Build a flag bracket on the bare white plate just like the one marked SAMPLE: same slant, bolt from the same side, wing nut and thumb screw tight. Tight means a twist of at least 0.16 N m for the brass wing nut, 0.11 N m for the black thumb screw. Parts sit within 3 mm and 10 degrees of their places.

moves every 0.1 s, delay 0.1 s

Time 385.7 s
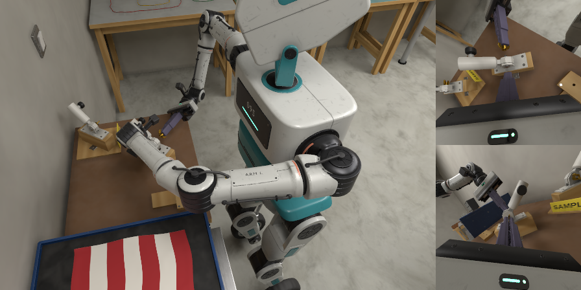C548 R448714458455501411427558537003e496644542 L438715438497585552585530456000e491645349

hold
R500500500500500500500
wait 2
R499499498499500498500 L502501503
R498499496497500495500 L503501506499499500500
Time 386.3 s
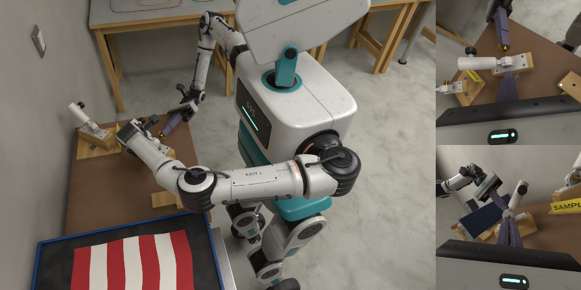C548 R448714458455500411427557537003e496645541 L438715438497585552585530457000e491645349

R497499494495500492500 L503500507
R496500492495500491500 L503499506500500500500
R496500492497500493500 L502500504
R496500493 L502500503
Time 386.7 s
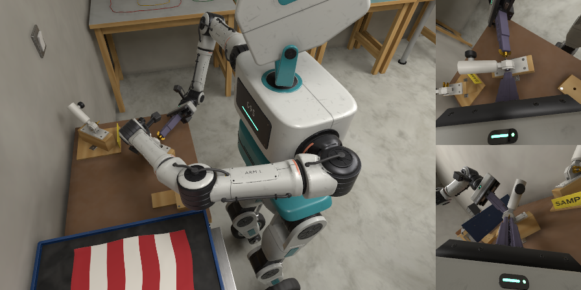C548 R447714455455500411433567533003e496646541 L439715441497586552585529457000e490644351

R497500495500500499500 L502500503
R499500497498500496500
R499500498489500479500
R499500498480500461500
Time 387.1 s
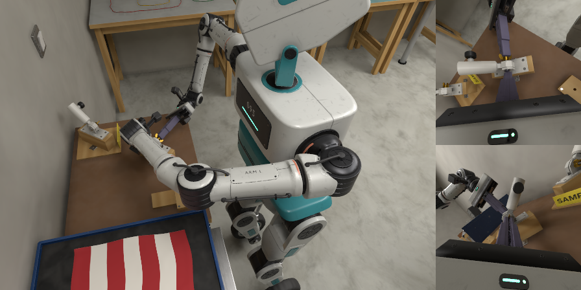C548 R445714453455500411437571532003e496647541 L439715441497586551585529457000e490644351

R499499498476500453500
R499499498476500451500
R499499499475500450500
R499500499476500454500
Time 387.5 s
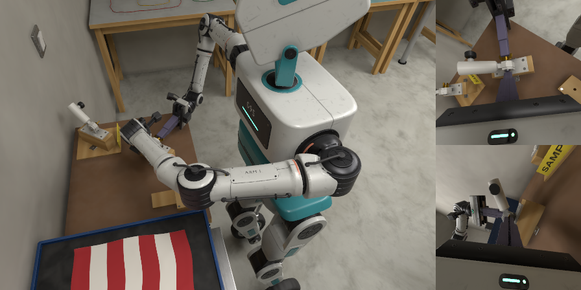C548 R445714453455500411494600503003e496647541 L439715441496586551585529457000e490644351

R500500500485500471500
R501500502495500489500
hold
R501500502
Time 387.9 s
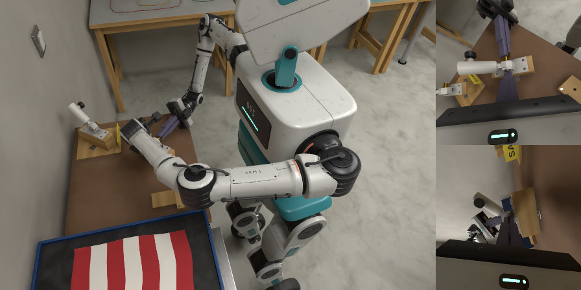C548 R445714453455500411537591481003e496647541 L439715441497586551585529457000e490644351

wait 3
R500499500500500500537
R500499499500500502500
R499499499503500508500
R499499499506500513500
R500499499508500516500
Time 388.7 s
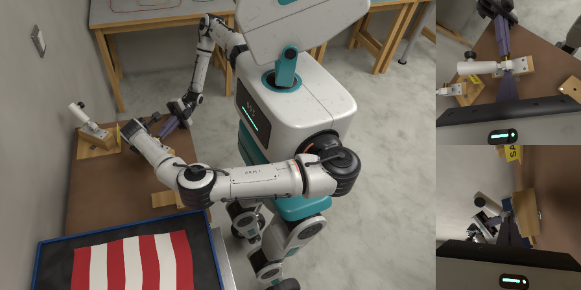C548 R445714453455500411533593483003e496647541 L439715441496586551585529457000e490644351

R502500499508500517500
R508496495508500517500
R516492492509500517500
R517488493509500517500
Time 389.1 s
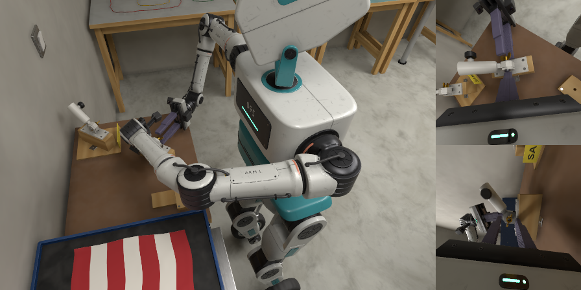C548 R447713452455499411509599495040e496646541 L439715441497586551585529457000e490644351

R512485495508500516500
R506483497508500517500
R501484499508500517500
R494486503508500517500
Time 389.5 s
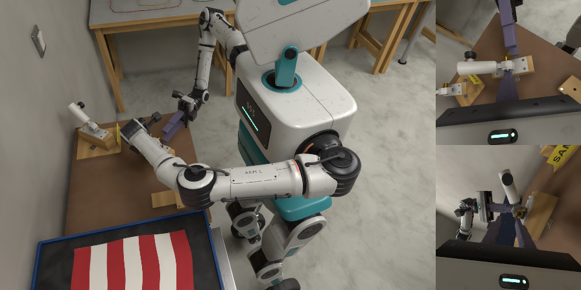C548 R452707449454500411484598509040e496640542 L439715441497586551585529457000e490644351

R488491506508500517500
R486494508508500517500
R486496508508500517500
R488504506508500517500
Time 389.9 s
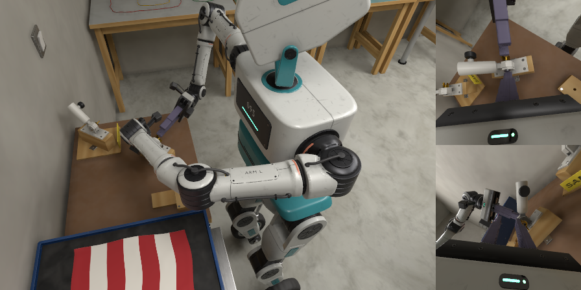C548 R448702451454500411460589520040e496636542 L439715441497586551585529457000e490644351

R490512505508500517500
R494518503508500517500
R498521501508501515500
R505521498505501509500
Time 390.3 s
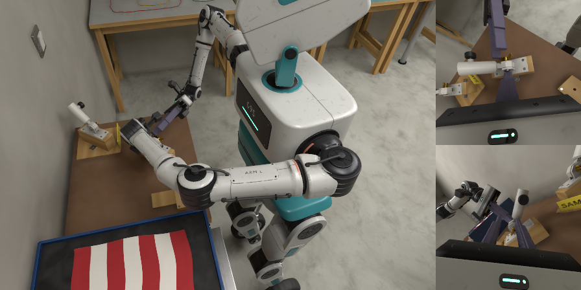C548 R444706453455499411439573530039e496640542 L439715441496586551585529457000e490644351

R512520495
R516517493
R519512492
R519501491
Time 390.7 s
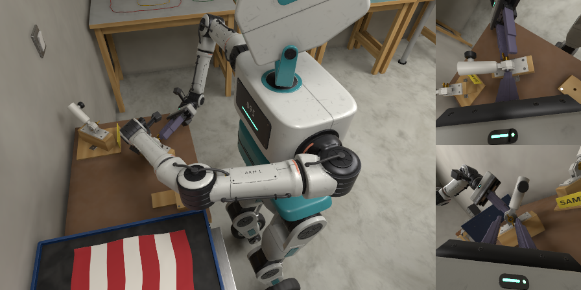C548 R448714451455499411433566534040e496648541 L439715441497586551585529457000e490644351

R517491491
R512483494
R505478498
R496478503
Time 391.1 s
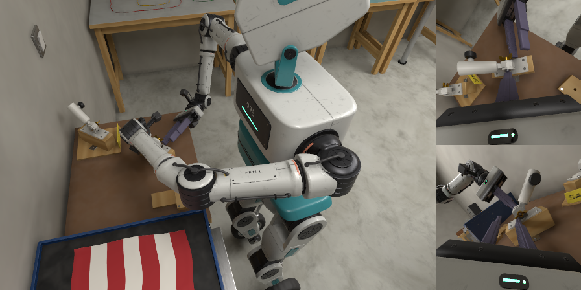C548 R454712448454500411434567534040e496646541 L439715441497586551585529457000e490644351

R487481506
R483484508
R482490510
R482502510
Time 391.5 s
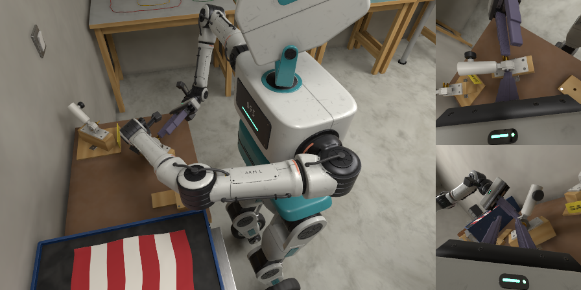C548 R451704450455500411434567534040e496637542 L439715441497586551585529457000e490644351

R483511509
R491518505
R498521501
R507522497
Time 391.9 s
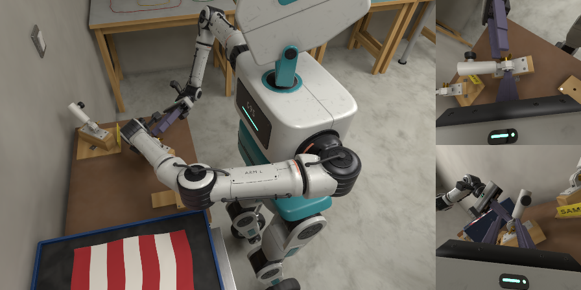C548 R444707453455499411433567533039e496641542 L439715441496586551585529457000e490644351

R513520494
R518515492
R519507491
R519495491
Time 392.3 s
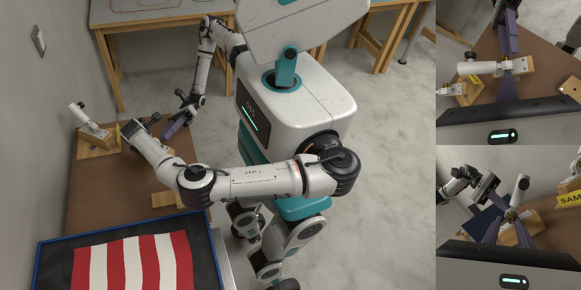C548 R449715451454499411433566534040e496649541 L439715441497586551585529457000e490644351

R516486492
R508481496
R500478501
R491479505
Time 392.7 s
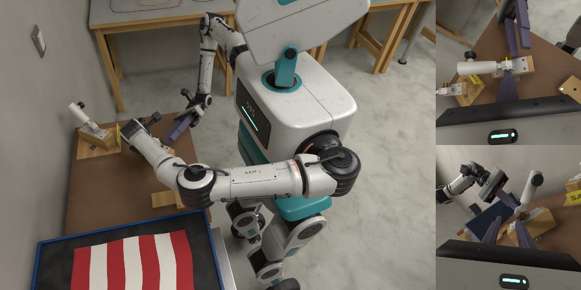C548 R455711448454500411434567534040e496645542 L439715441497586551585529457000e490644351

R486481507
R482487509
R482497510
R482507510
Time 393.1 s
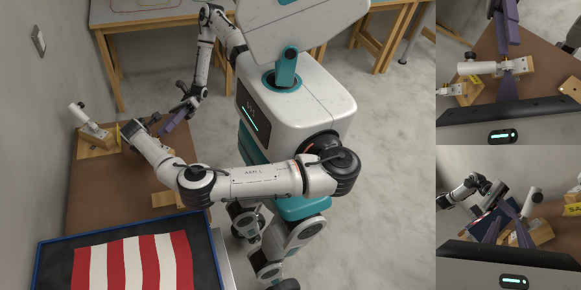C548 R450703450455500411434567534040e496637542 L439715441496586551585529457000e490644351

R485515508
R494520503
R504522499
R511521495
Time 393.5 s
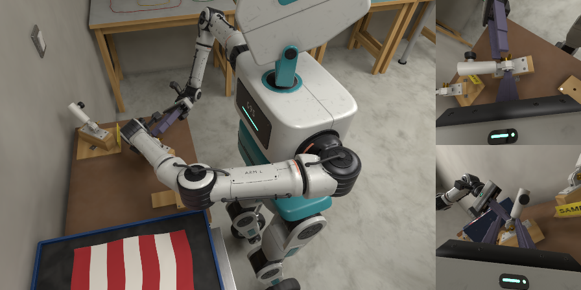C548 R444708453455499411433567533040e496642542 L439715441496586551585529457000e490644351

R515519493
R518511491
R519500491
R518490492
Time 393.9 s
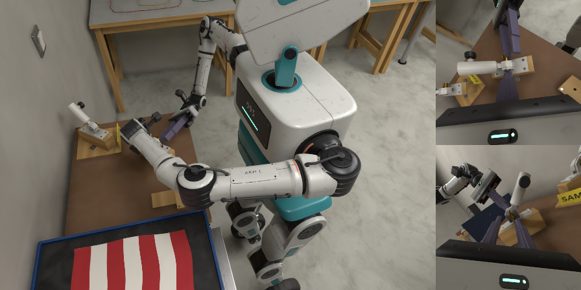C548 R450715450454499411433567534040e496649541 L439715441497586551585529457000e490644351

R514484494
R505480498
R495479503
R487480506
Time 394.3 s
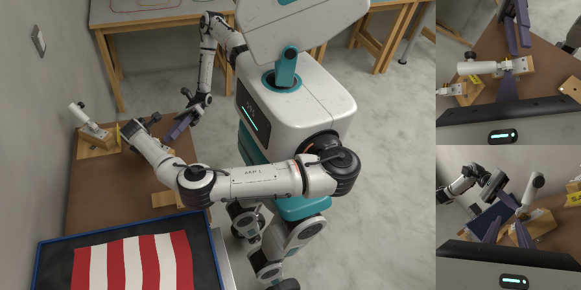C548 R455710448454500411434567534040e496643542 L439715441496586551585529457000e490644351

R484482508
R482492509
R482503510
R484512509
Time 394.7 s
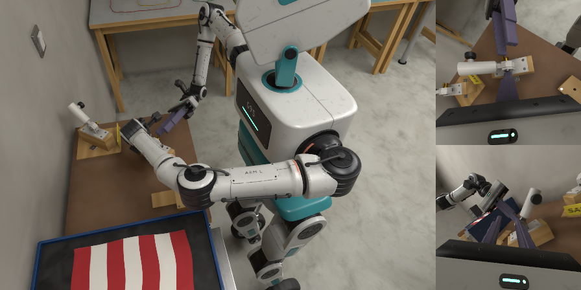C548 R449703451455500411433567534039e496637542 L439715441496586551585529457000e490644351

R489517506
R497520502
R506520497501501501500
R506515498504500507500
